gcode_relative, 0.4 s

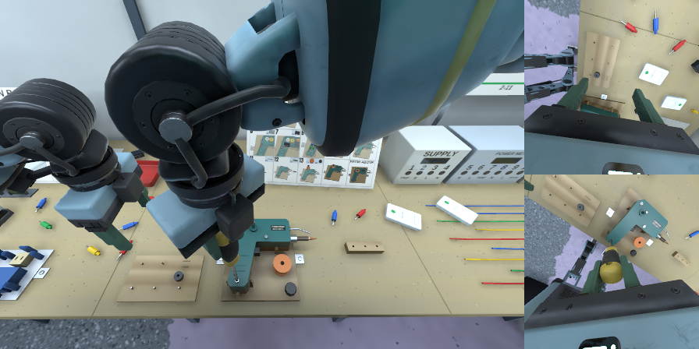R 332 51 236, 1 0 -100, 73 -68 0, 31. L 397 235 178, 0 0 -100, 100 0 0, 80. Base. Head 0 45. Camera 201 0 498, 71 0 -71, 0 -100 0

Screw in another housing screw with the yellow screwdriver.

T1 G91 G1 X-0.4 Y-1.0 Z-0.1 A0.3 B0.0 C-49.7 S0.3
